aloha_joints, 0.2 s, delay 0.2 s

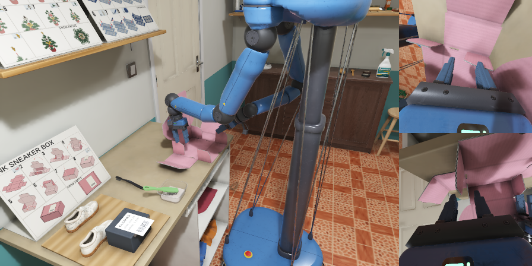R joints -45 -32 111 -46 -50 68, 353 -117 92, 77 -2 -64, 3 100 0, 39. L joints -16 19 76 3 -105 -75, 492 89 98, -18 0 -98, 98 -2 -18, 49. Torso joints 795. Base. Camera -153 1226 807, 38 -80 -46, -91 -41 -3
[-0.273, 0.325, 1.330, 0.049, -1.830, -1.314, 0.52, -0.785, -0.552, 1.934, -0.807, -0.879, 1.188, 0.42, 0.795, 0.000, 0.000, 0.000]

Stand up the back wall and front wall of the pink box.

[-0.273, 0.331, 1.311, 0.041, -1.829, -1.333, 0.52, -0.848, -0.539, 1.889, -0.841, -0.920, 1.279, 0.42, 0.795, 0.000, 0.000, 0.000]
